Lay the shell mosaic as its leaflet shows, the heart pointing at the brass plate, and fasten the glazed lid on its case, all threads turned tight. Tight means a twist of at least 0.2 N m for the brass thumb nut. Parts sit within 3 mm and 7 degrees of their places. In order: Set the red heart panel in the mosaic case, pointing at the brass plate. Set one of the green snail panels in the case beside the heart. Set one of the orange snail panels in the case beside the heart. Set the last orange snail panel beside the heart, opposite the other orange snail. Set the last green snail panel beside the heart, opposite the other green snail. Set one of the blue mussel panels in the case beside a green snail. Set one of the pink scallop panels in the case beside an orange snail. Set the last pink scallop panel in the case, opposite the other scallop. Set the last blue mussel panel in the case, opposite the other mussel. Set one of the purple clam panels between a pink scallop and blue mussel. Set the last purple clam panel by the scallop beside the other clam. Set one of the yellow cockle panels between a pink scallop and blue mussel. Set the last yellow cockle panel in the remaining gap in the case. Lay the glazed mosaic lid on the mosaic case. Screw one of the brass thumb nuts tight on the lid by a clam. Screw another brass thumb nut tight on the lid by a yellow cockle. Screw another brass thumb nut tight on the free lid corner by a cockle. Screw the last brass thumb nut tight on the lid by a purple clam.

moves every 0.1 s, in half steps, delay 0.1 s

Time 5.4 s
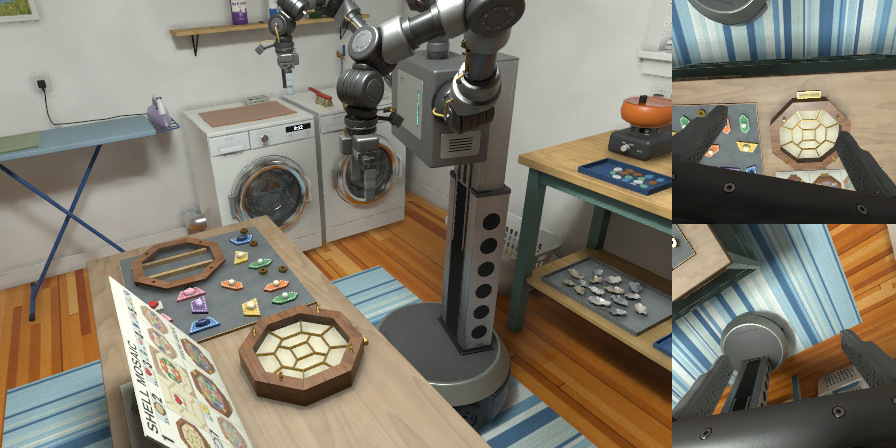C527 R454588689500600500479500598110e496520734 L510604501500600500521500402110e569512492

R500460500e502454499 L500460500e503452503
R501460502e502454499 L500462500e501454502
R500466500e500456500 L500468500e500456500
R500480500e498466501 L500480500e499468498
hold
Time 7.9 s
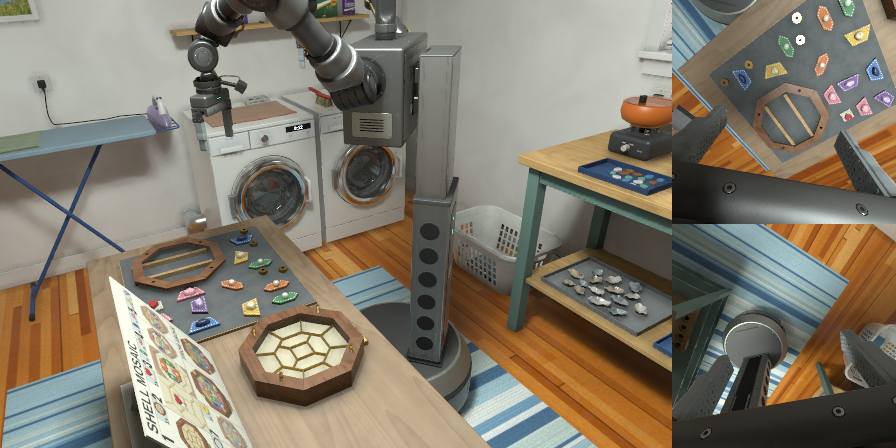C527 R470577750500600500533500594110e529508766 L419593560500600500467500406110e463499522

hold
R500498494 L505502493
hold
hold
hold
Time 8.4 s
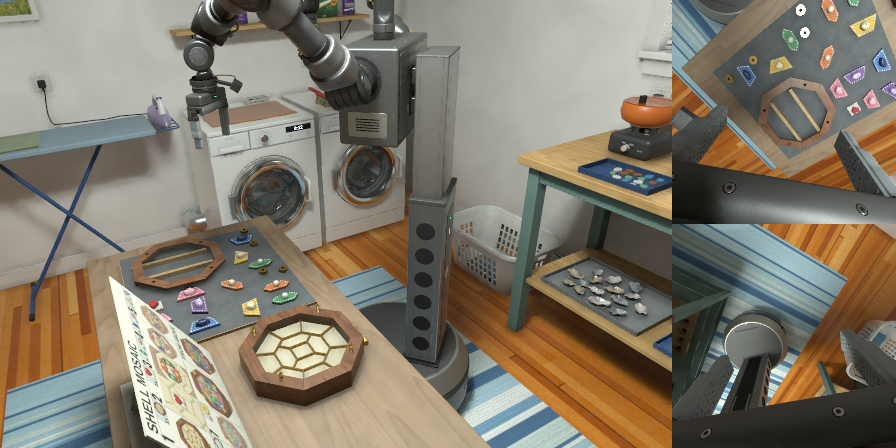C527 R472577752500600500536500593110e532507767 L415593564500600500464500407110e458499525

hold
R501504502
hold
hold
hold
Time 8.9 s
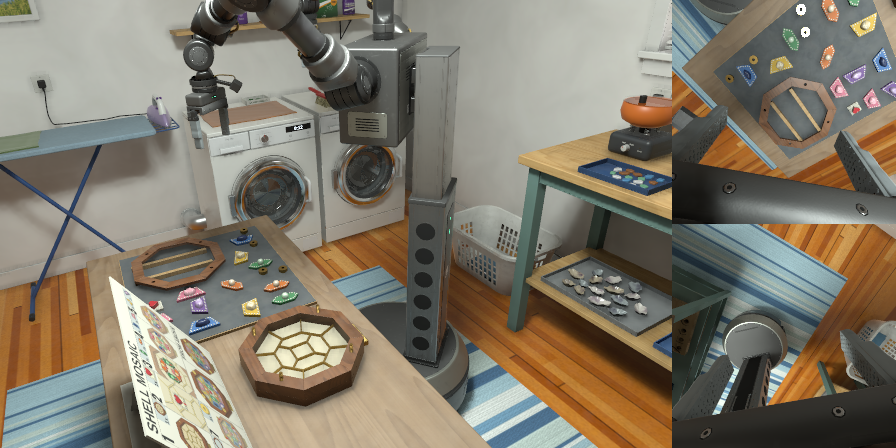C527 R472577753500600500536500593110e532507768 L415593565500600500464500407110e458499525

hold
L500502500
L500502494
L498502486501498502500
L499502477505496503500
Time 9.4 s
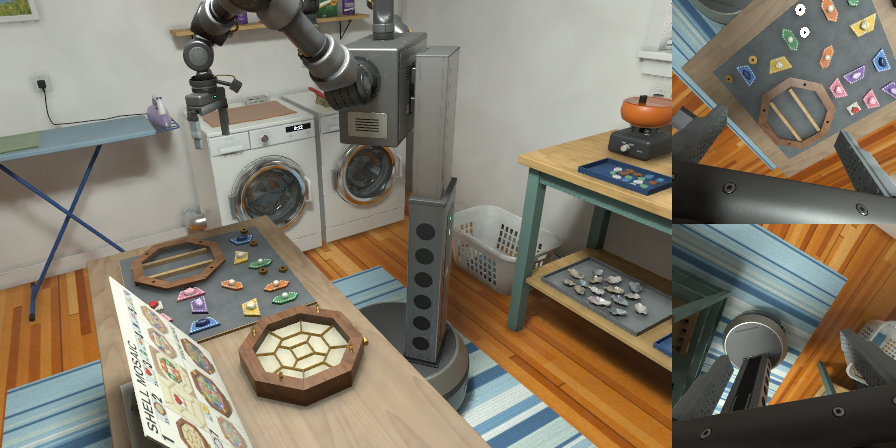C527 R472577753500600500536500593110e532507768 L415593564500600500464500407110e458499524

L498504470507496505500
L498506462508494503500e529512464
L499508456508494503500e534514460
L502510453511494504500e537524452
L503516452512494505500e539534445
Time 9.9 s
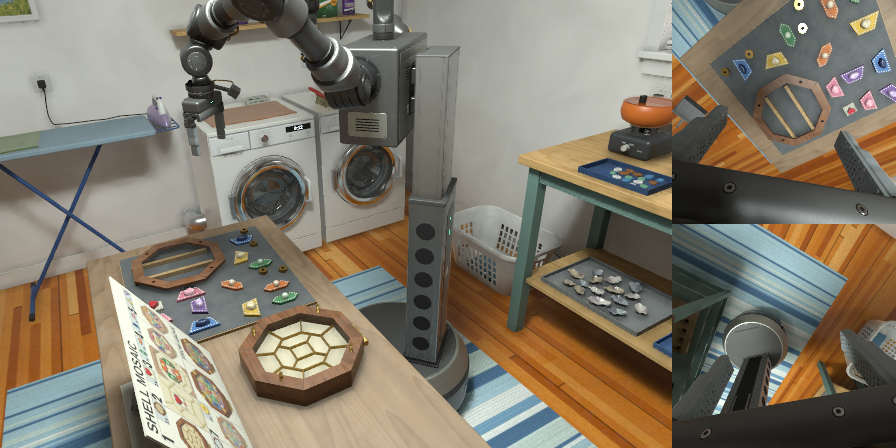C527 R472577753500600500536500593110e532507768 L414594555497600507468506405110e464503515

L506524449514494504500e539542442
L508534451514496504500
L510544457515496502500
L511552467518498503500
L510558478520502501500e526578445
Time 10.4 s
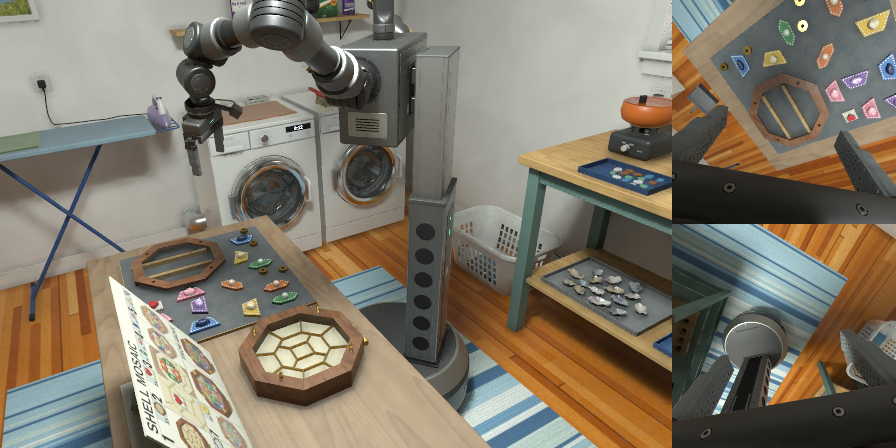C527 R472577753500600500536500593110e532508768 L416602543493598521472518406110e473516500

L511566491520506501500e518586450
L510574505520510501500e507596457
L510578521520514501500e498598467
L507580539521520500500e485602476
L506580556520524501500e473602487
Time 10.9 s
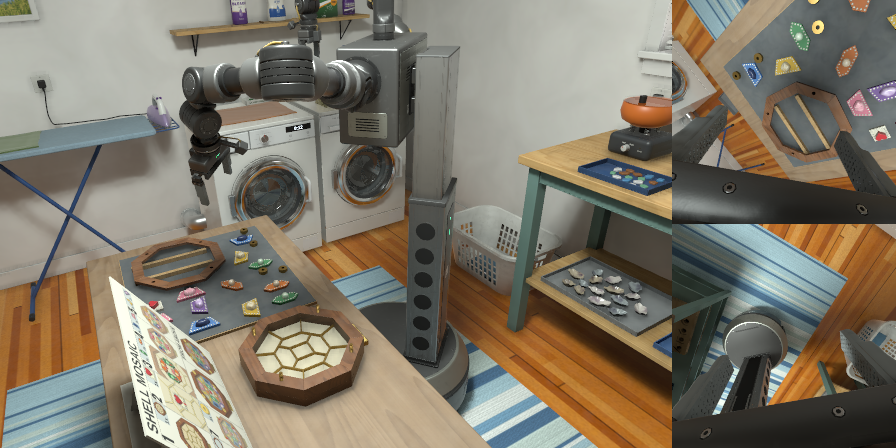C527 R472577753500600500536500593110e532508768 L418617543494593537465533412110e476540487

L502576570518528503500e459598501
L502572581517534504500e447594509
L502562591515538505500
L500554598509542508500e430572532
L502548599508544509500e421560543
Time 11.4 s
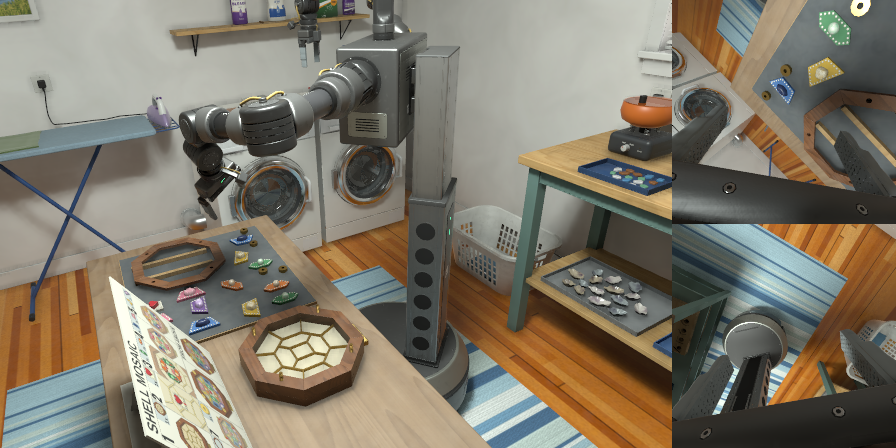C527 R472577753500600500536500593110e532507768 L419637564507585553440546434110e464565488

L496536596505546512500e420540551
L500530591501548513500e412524561
L499524584498550515500e416510565
L496518575495550518500e417492570
L494512563490548519500e420478573
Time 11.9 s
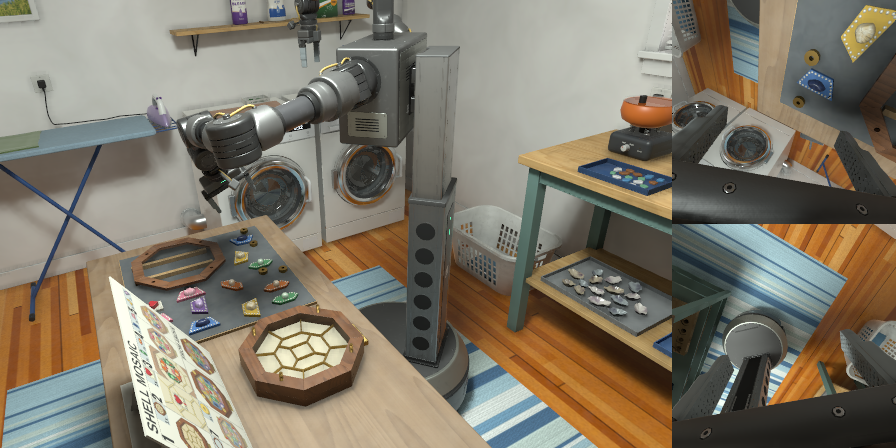C527 R472577753500600500536500593110e532507768 L419645587519585549414538467110e443575502

L490506549487546519500e431466570
L485502537486544520500e439458570
L481498527484542522500e447446567
L478496517482540521500e453444565
L474492507480536520500e463440564
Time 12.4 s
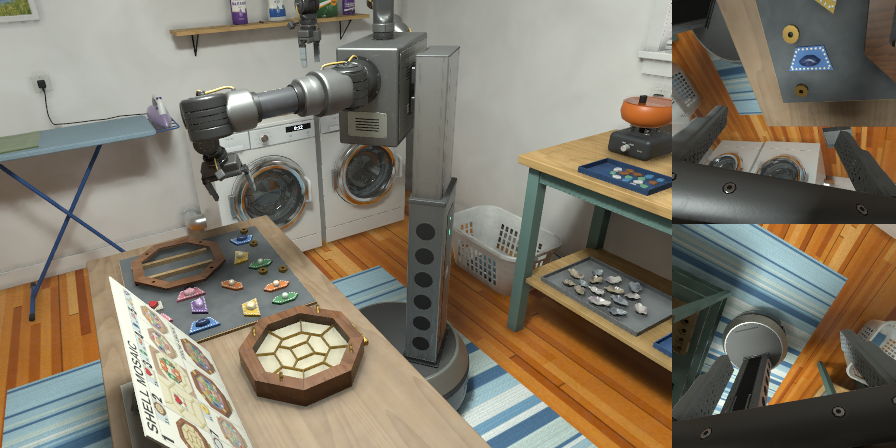C527 R472577753500600500536500593110e532507768 L416646598519594530402519502110e426567521

L470488502480532520500e471438558
L469484495482528519500e480438550
L471484491483526517500e486442544
L472482490483522514500e489446539
L474484488485518513500e493454535
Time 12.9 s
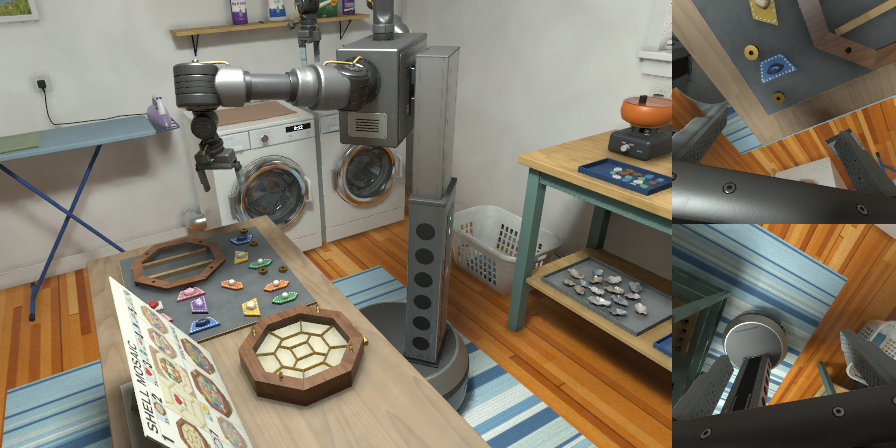C527 R472577753500600500536500593110e532508767 L408642597508599510404505527110e419553535

L475486490486514512500e497458527
L481488490489510509500e498466523
L486490493492508507500e501472513
L493496495495504504500
L497500497
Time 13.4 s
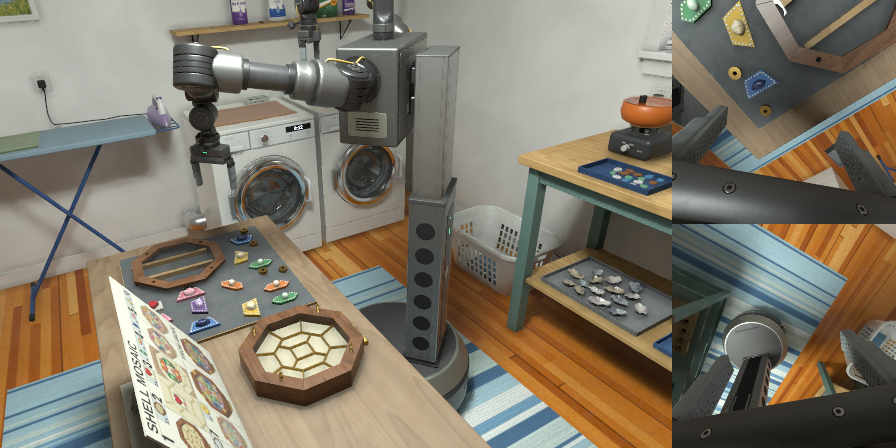C527 R472577753500600500536500593110e532507768 L403638595500600501407500536110e418544542

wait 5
L500504500
hold
hold
hold
L497510484500504500500
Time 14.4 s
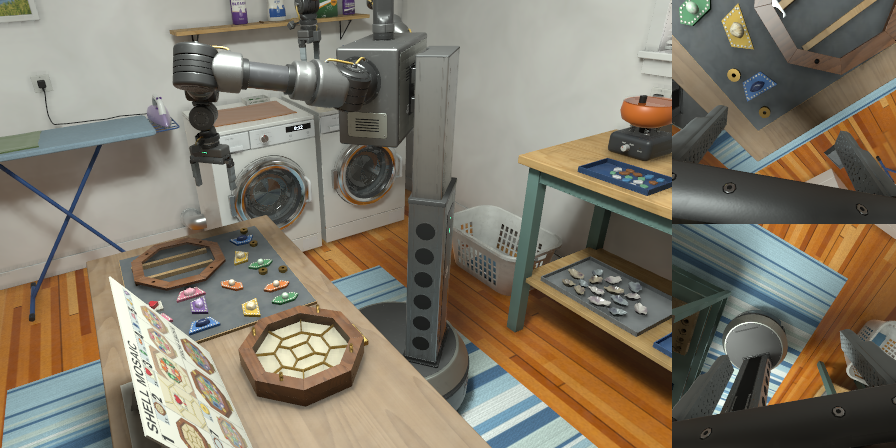C527 R472577753500600500536500593110e532507768 L403638595500600500407500536110e418544542

L491520465500508500460
L483532441500514500460
L477540422500518500460
L471548406500522500460
L467550399501524502460e530538434
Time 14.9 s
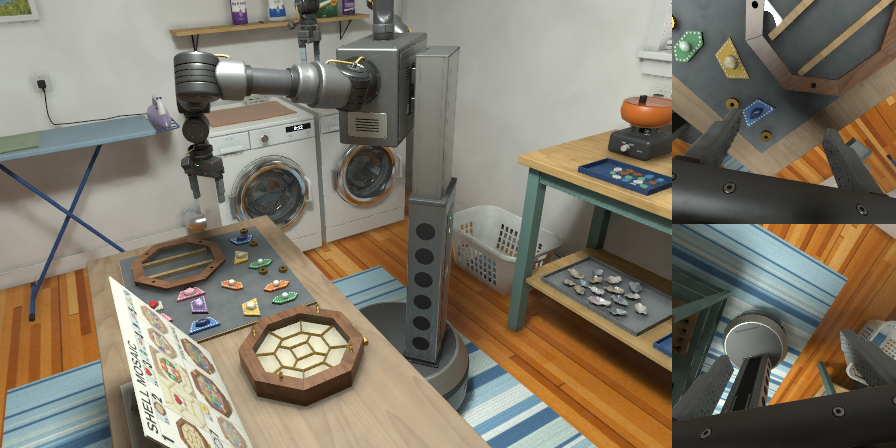C527 R472577753500600500536500593110e532508768 L399645582501600500411500546076e420548534

L466554394500524500472e533546431
L467554396498524501500e531548441
L469554394498526501500
L467552396500526503500e528536459
Re500498494 L467554396501526502500e524534466
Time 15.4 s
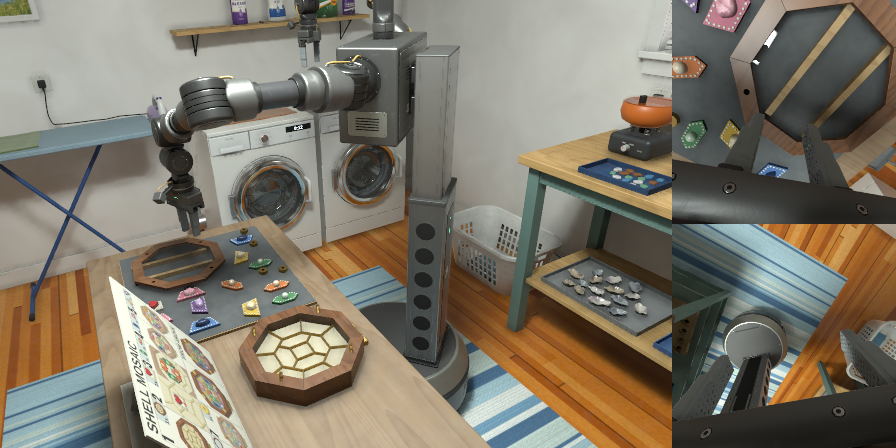C527 R472577753500600500536500593110e532507768 L391657558500600500422500563041e427559519

L466552394500524500500
L465544393498524501500
L466538391498524501500e509528489
L466530394500524503500
L469524400500522503500
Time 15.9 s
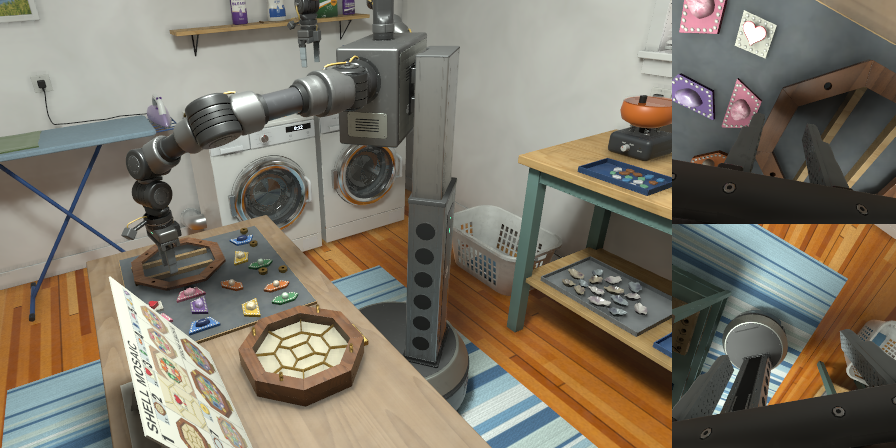C527 R472577753500600500536500593110e532507767 L382669530501600500438500579041e431568514

L472518416498520501500
L477514435498516501500
L485510455498510501500
L489506470
L494504484500502500500
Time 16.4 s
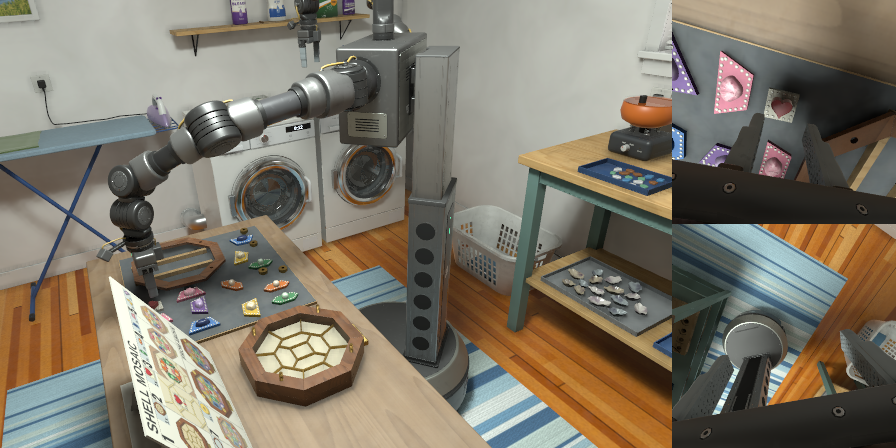C527 R472577753500600500536500593110e532507767 L375673509500600500451500587041e429573517

hold
hold
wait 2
L501516502
L500530500
L500542500
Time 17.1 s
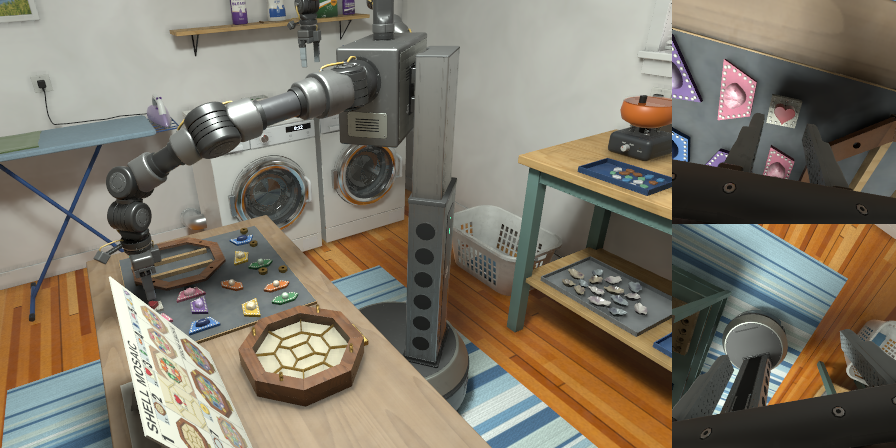C527 R472577753500600500536500593110e532507767 L374673508500600500452500588041e428574518

L497542500
L500536500
L500526500
hold
L498506501
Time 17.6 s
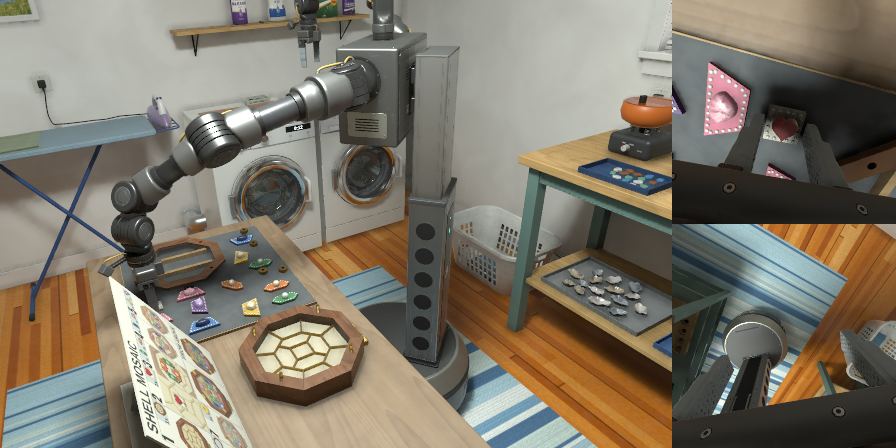C527 R472577753500600500536500593110e532507767 L374683508500600500452500588041e427581522

hold
hold
L500502500500500500460
hold
hold
hold
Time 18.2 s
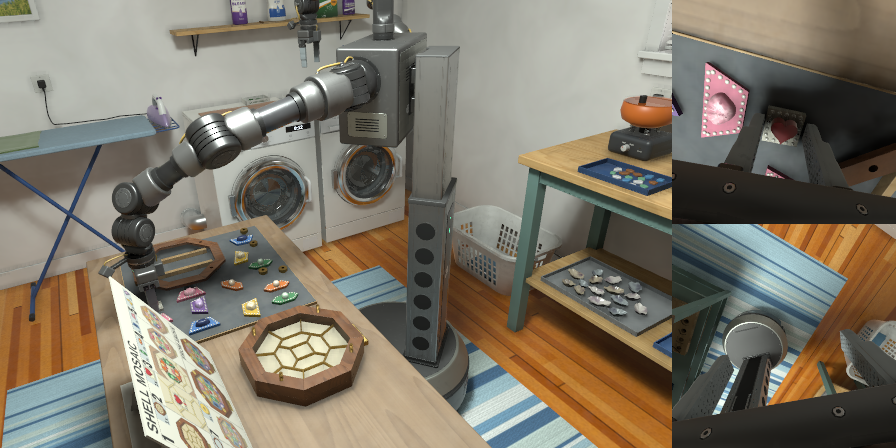C527 R472577753500600500536500593110e532507767 L374683508500600500452500588040e427581522

hold
hold
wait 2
L500480500
L503456500
L513428494
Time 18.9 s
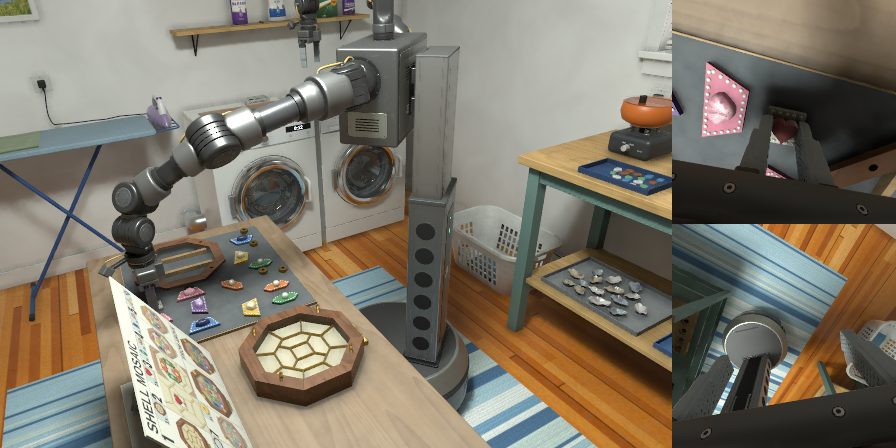C527 R472577753500600500536500593110e532507767 L374682508500600500452500588024e427580521

L534418484
L570436468
L604468455
L621490447
L624496445
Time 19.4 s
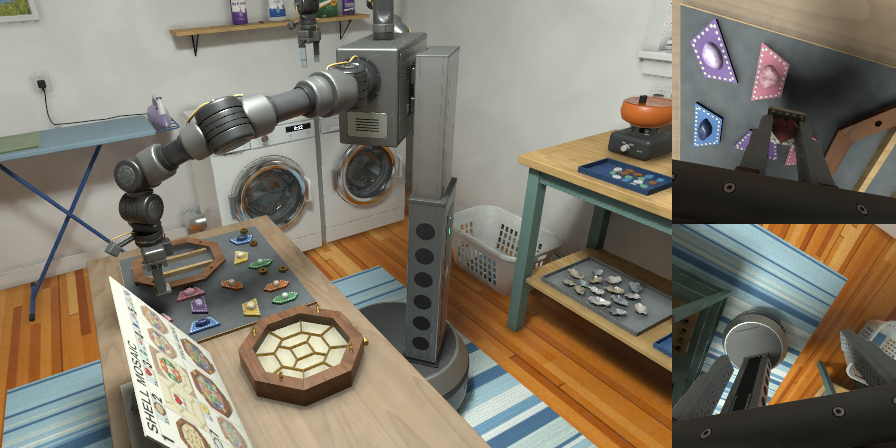C527 R472577753500600500536500593110e532507767 L387666502499600500452500588024e441568503

L626496443
L621494447
L623494446
L623496446
L622496442
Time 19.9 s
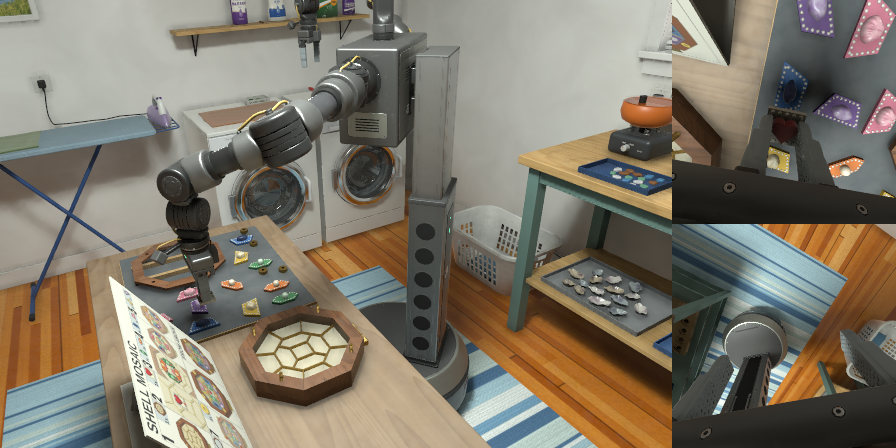C527 R472577753500600500536500593110e532507767 L418664488499600500452500588024e473570484

L620496440500502500500e619490478
L617498440e610480486
L619502439e605478493
L614510443e598486500
L607520446e586492504
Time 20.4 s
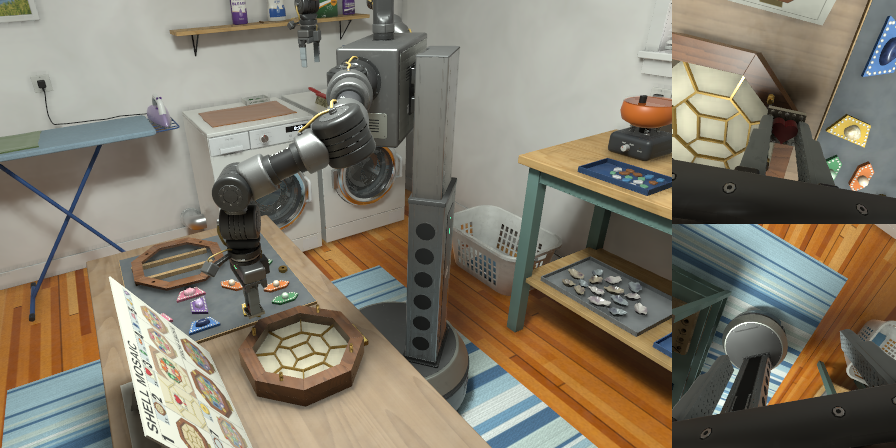C527 R472577753500600500536500593110e532507767 L449663472499600500453500588024e504568479

L594522453499500498500e570496508
L576518463e556500509
L554514474e538496507
L534510484e521492503
L516506491e510494502
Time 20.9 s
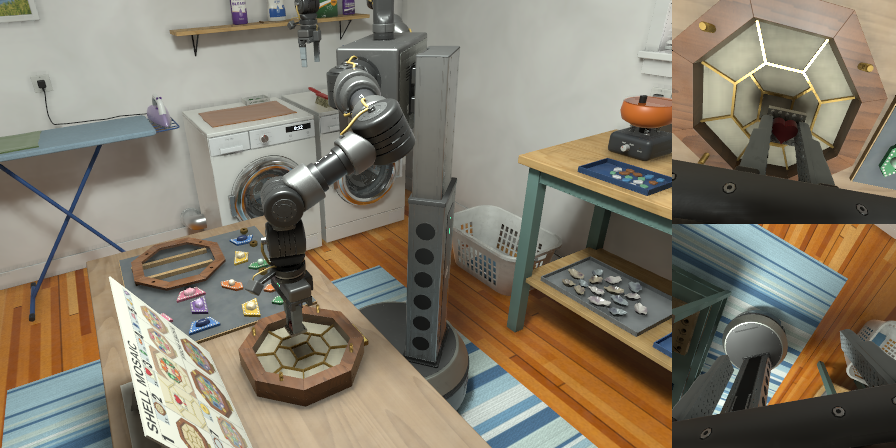C527 R472577753500600500536500593110e532507768 L471667461500600500453500588024e520568480

L506502498
hold
hold
L497520500
L497538500
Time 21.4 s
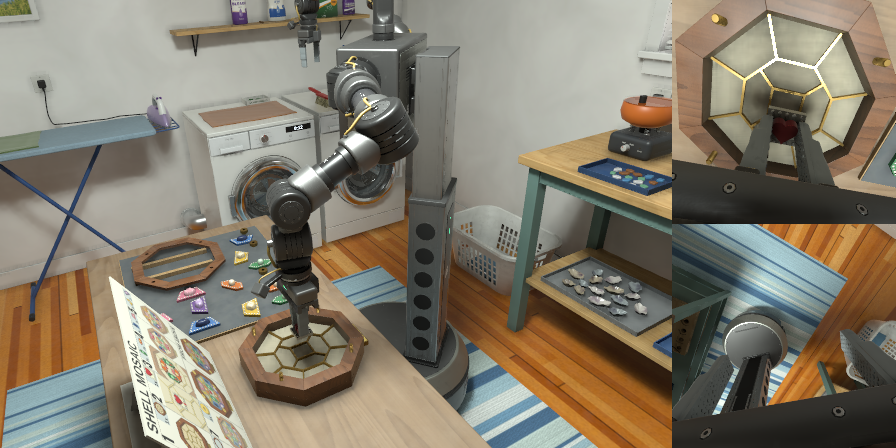C527 R472577753500600500536500593110e532507767 L474667460500600500453500588024e522567481

L497548500501500502500
L499548498
L499538498
L500526500
L501518502
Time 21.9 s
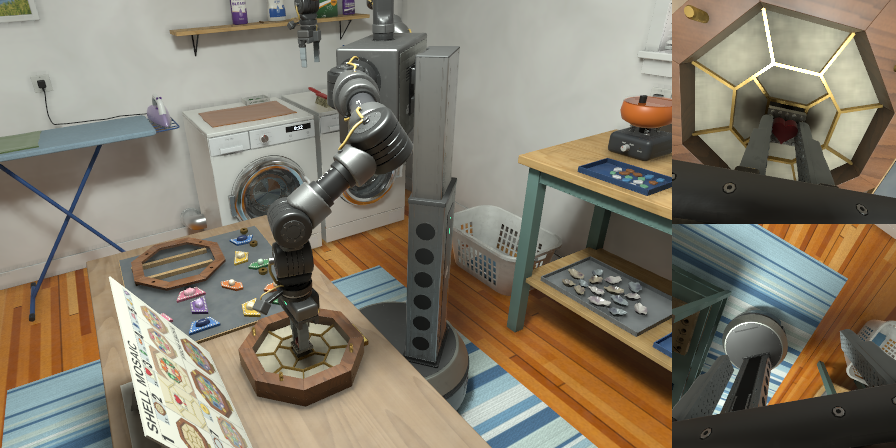C527 R472577753500600500536500593110e532508767 L473677460499600501453499588024e518572480

L501514502e504510502
L500510500
L500506500
hold
hold
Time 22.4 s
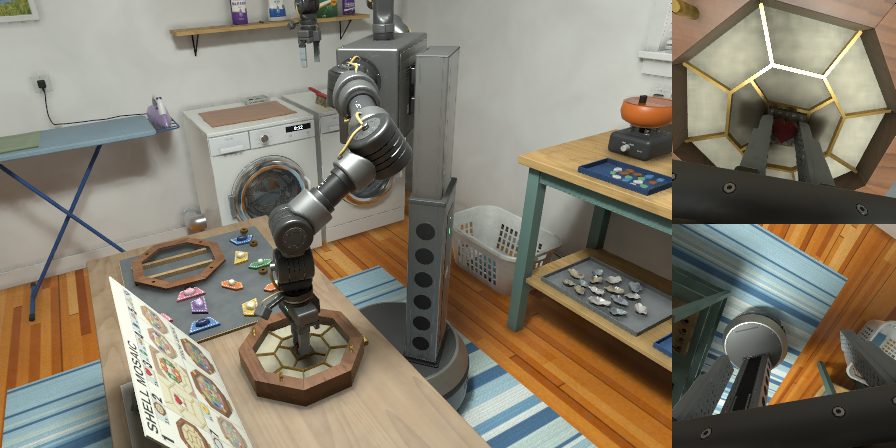C527 R472577753500600500536500593110e532507767 L473680460499600500453499588024e518575481

L500502500500500500510
L500502500500500500508
hold
hold
hold
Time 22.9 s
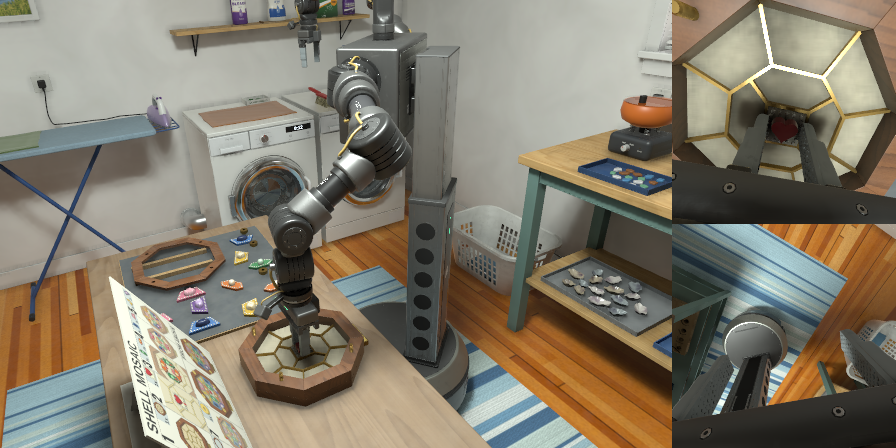C527 R472577753500600500536500593110e532507767 L473680460499600500453499588032e518575481

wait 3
L500484500
L500464500
L500438503
L498426513
L488442545500502500500e521468500
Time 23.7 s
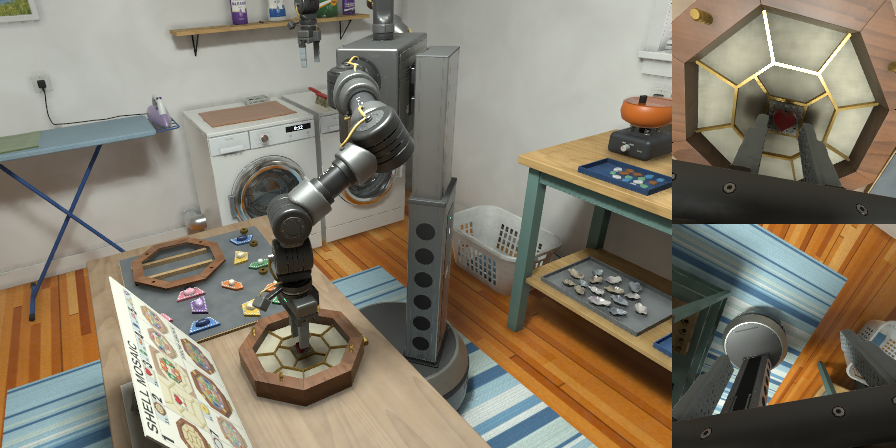C527 R472577753500600500536500593110e532507767 L473673460499600500453499588032e520570480

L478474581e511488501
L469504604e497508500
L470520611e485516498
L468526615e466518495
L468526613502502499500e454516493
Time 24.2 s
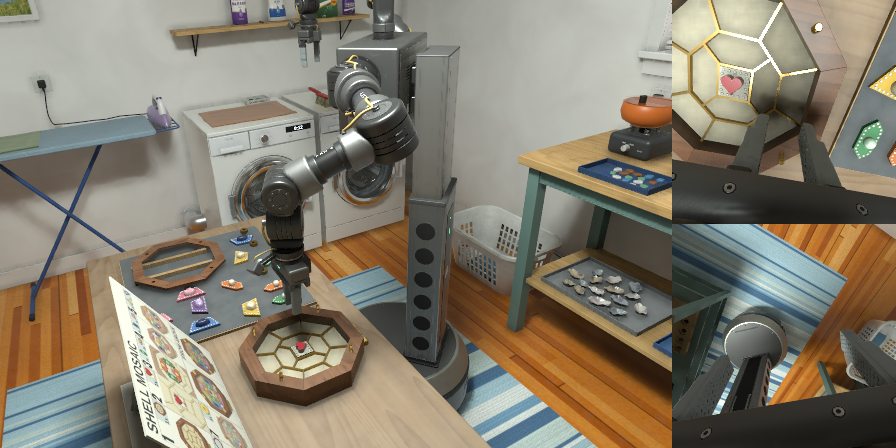C527 R472577753500600500536500593110e532507768 L468666480499600500454500589032e521568481

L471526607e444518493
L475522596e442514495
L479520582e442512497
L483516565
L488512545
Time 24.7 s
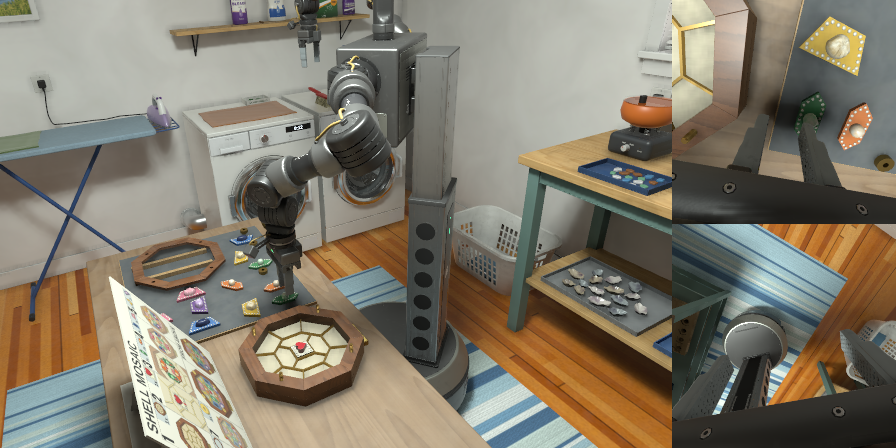C527 R472577753500600500536500593110e532507767 L461672506500600500454500589032e506573479

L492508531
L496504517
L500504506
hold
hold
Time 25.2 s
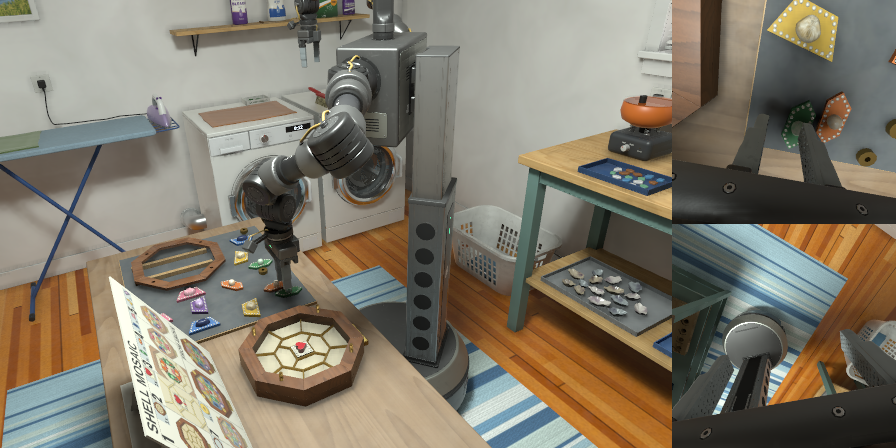C527 R472577753500600500536500593110e532507768 L459673513500600500454500589032e499573480

L502502511
L504502526500502500500
L505502530500512500500
L504502526500520500500
L503504519500518500500
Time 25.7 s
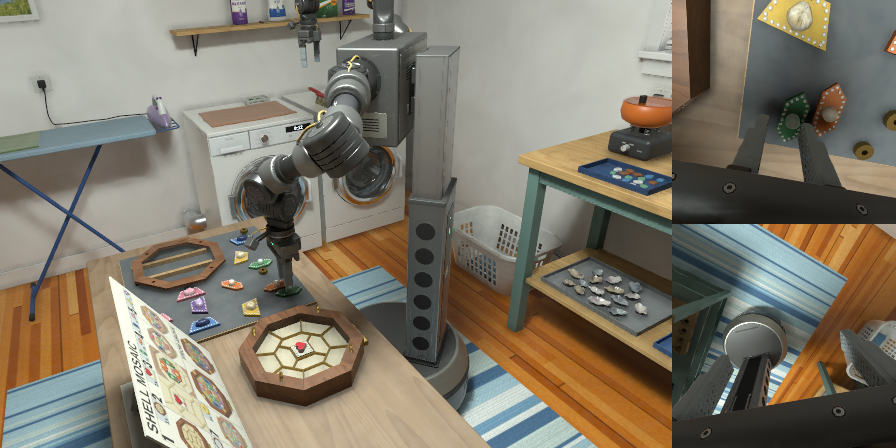C527 R472577753500600500536500593110e532507768 L460673517500600500457500590032e497573480

L503504516500510500500
hold
hold
L501502502
hold
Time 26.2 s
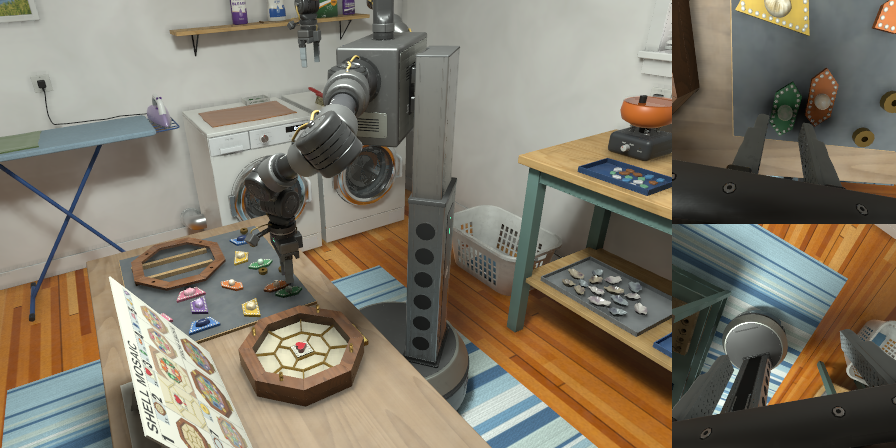C527 R472577753500600500536500593110e532507768 L461673520500600500465500594032e494573480

L500504500
L499516498e487490501
L498530501e469484504
L500540500e460484506
L498540501e461490507
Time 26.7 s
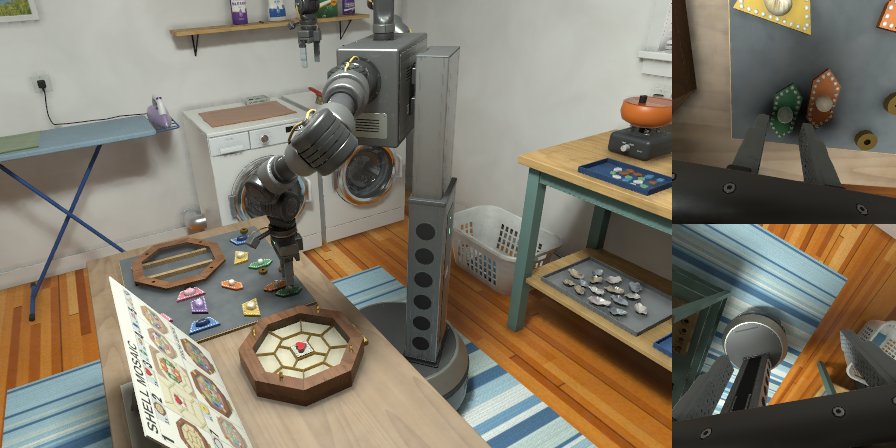C527 R472577753500600500536500593110e532507767 L461676520500600500465500594032e490571480

L500536500e470496505
L500524500e481498506
L500514500e489494502
Le497494500
hold
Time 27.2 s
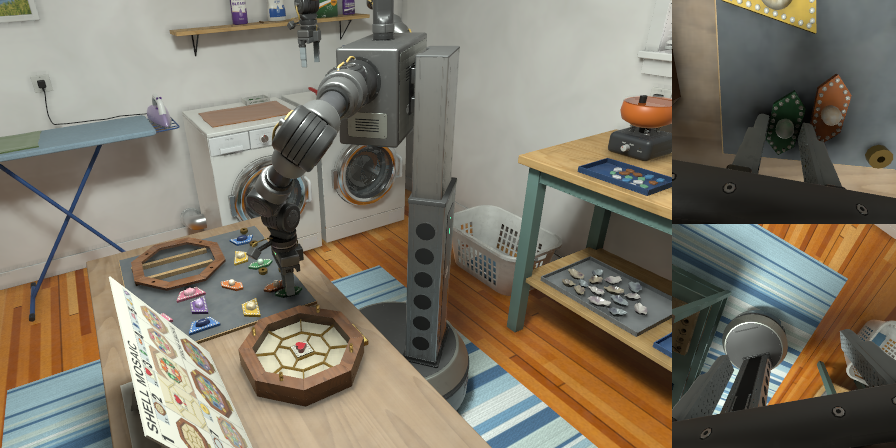C527 R472577753500600500536500593110e532507767 L461683520500600500465500594032e482569482

hold
hold
L500504500500500500468
hold
hold
hold
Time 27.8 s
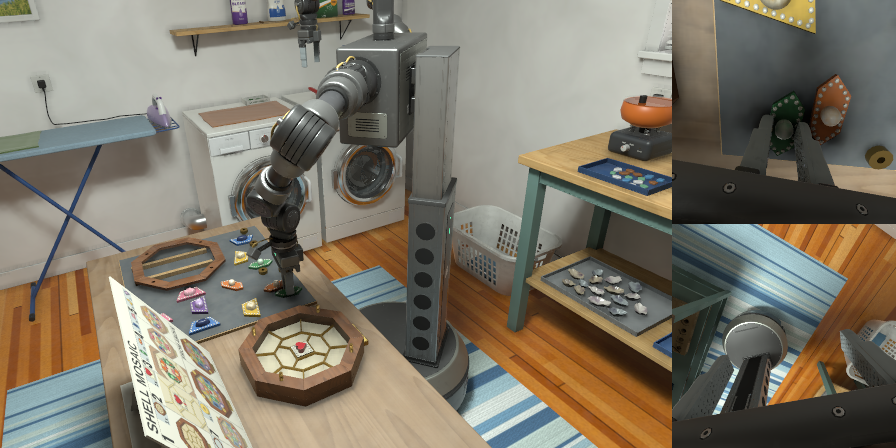C527 R472577753500600500536500593110e532507767 L460683520500600500465500594018e481569482

hold
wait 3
L501482502e519490494
L502458499e533478492
L504430489500498500500
L506414473500496500500
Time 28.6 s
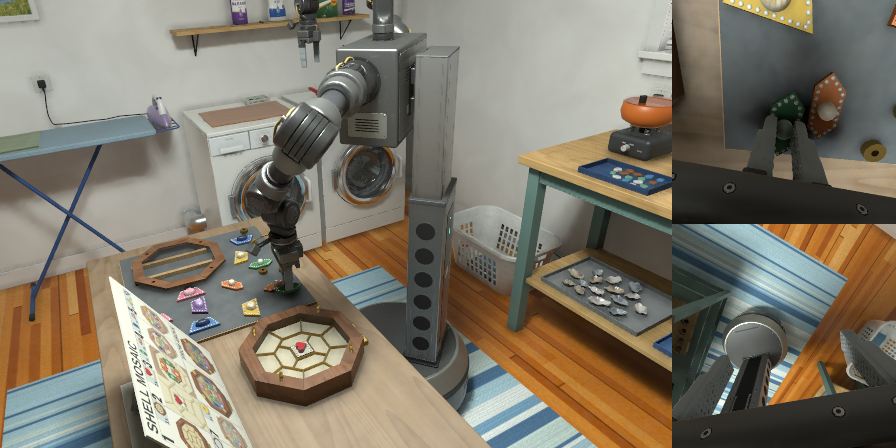C527 R472577753500600500536500593110e532507767 L460681521500600500465500594016e484567481

L512430434500494500500
L518458396499492498500e612468495
L521480372499490498500e602478501
L522490370500490500500
L521502375500492500500
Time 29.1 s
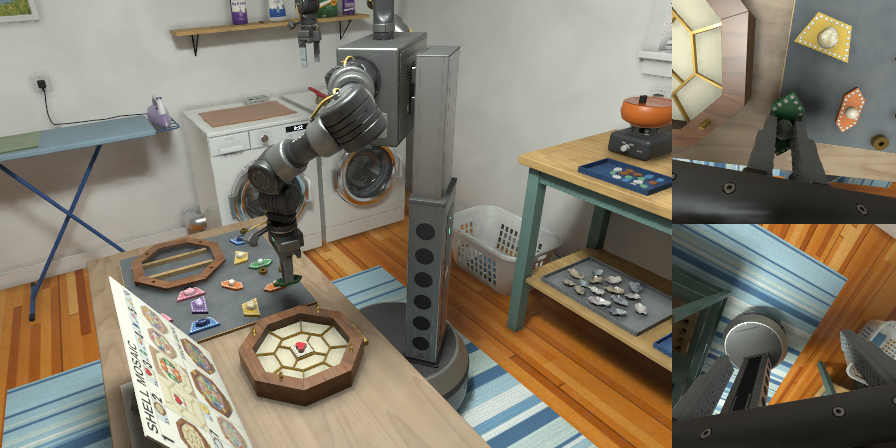C527 R472577753500600500536500593110e532507768 L464664502500600500460500591016e508560479

L519514382500492500500
L515520402498494501500e513502502
L514520419497496500500e506506500
L509516444497496500500
L507512462
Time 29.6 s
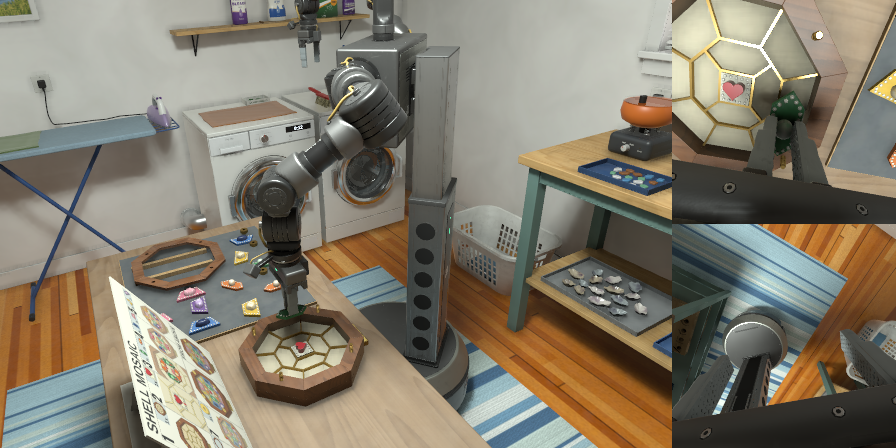C527 R472577753500600500536500593110e532508767 L468666476500600501454499589016e515559480

L504506483
hold
hold
hold
L500520500501500502500
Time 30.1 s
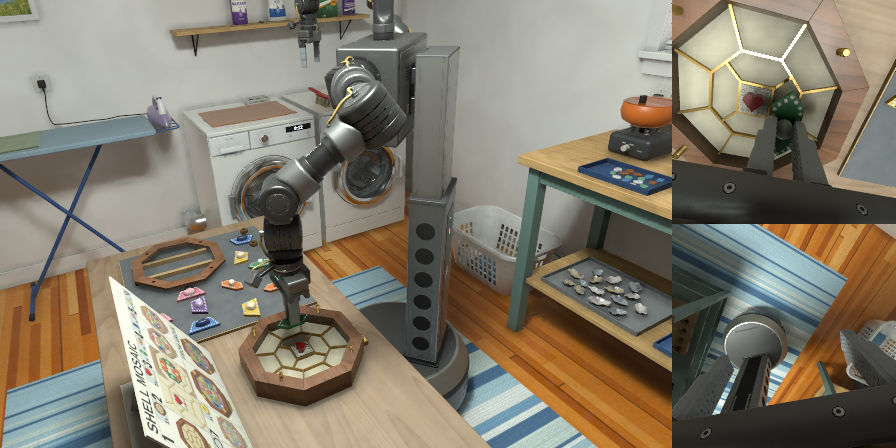C527 R472577753500600500536500593110e532507767 L469667469500600500453500588016e515560480

L500538500
L500550500503498503500
L500548500
L500538500
L500526500e497514497
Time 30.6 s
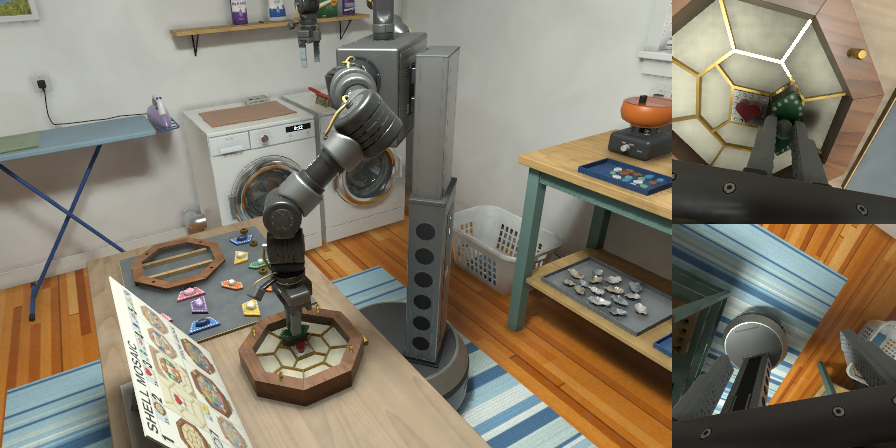C527 R472577753500600500536500593110e532507767 L469676469499600501452498588016e512564479

L500518500
L500516500
hold
hold
hold
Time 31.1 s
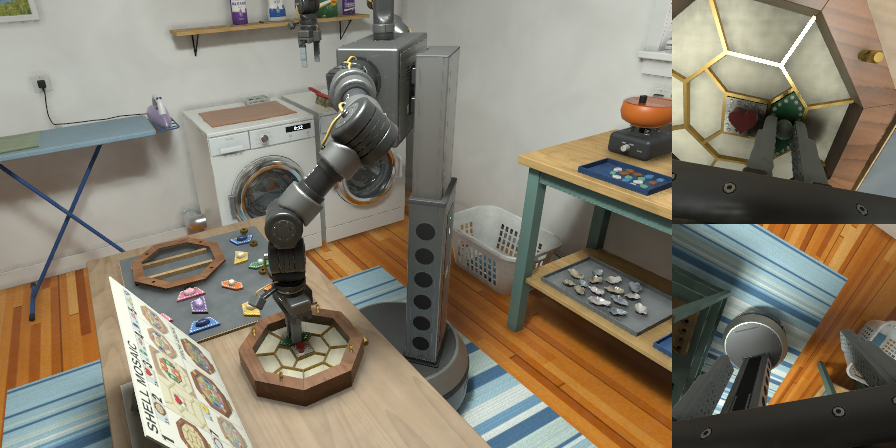C527 R472577753500600500536500593110e532507767 L469680469498600501452498588016e511567479

hold
L501502502500500500510
L501502502502500499508
hold
hold
hold
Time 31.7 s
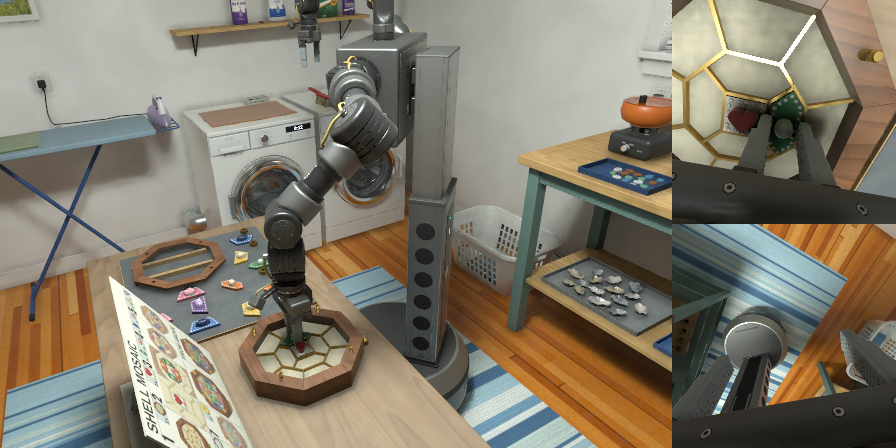C527 R472577753500600500536500593110e532507767 L469680469499600502452498588026e510567479

hold
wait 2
L500484500
L500460500500500500509
L498430504
L496416517e536452505
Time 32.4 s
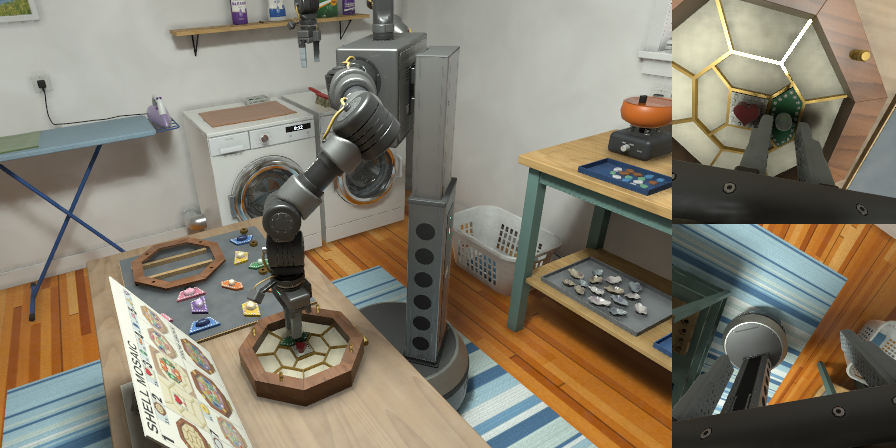C527 R472577753500600500536500593110e532507767 L469675469499600502452498588030e512564479

L485442553500502500500e520470504
L471484592e494494500
L464512617499502498500e465512496
L462522621e448520495
L462526621e432522495
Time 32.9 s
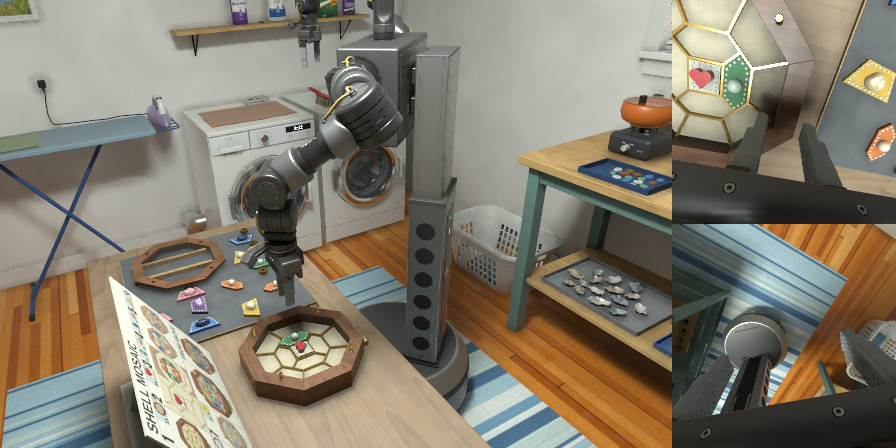C527 R472577753500600500536500593110e532507767 L463666488499600501453499588033e513560480

L464526619500502500500e415524497
L467524617e405522501
L467522608
L473520590
L478516572
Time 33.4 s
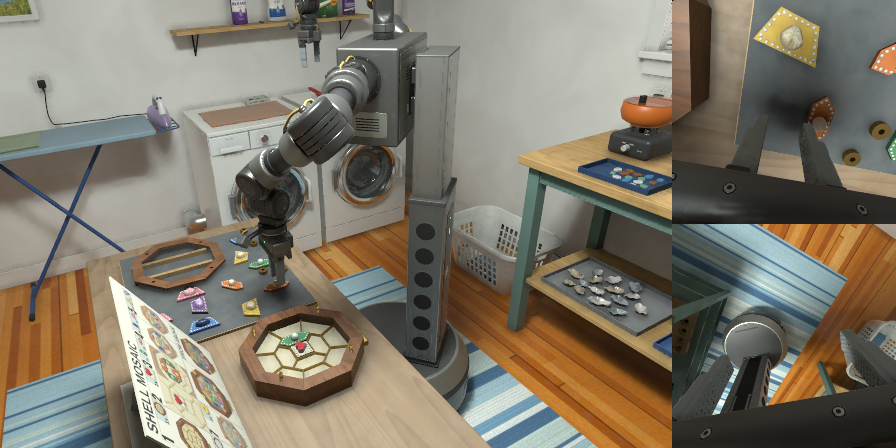C527 R472577753500600500536500593110e532507768 L455671515499600500454500589033e490566480

L485512553
L492508536
L497506518
L500504506499502498500
hold
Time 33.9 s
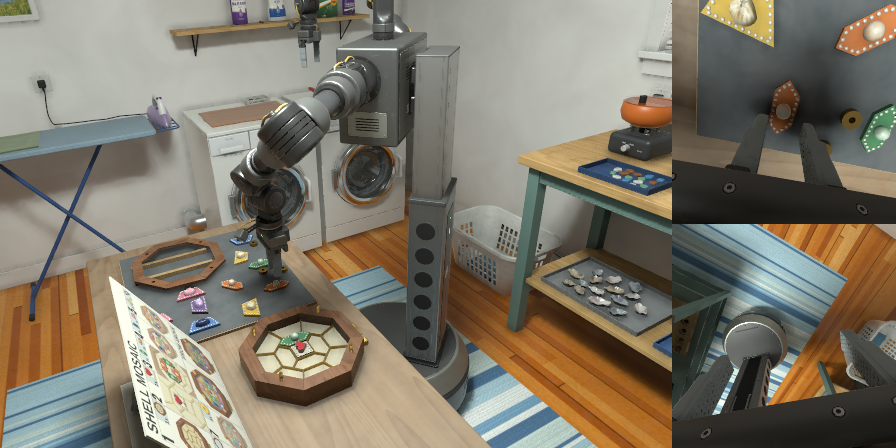C527 R472577753500600500536500593110e532507768 L452673528499600500454500589033e475568484

L499502498500500500500
L499504498
L500516500
L502530499500502500500
L499540498
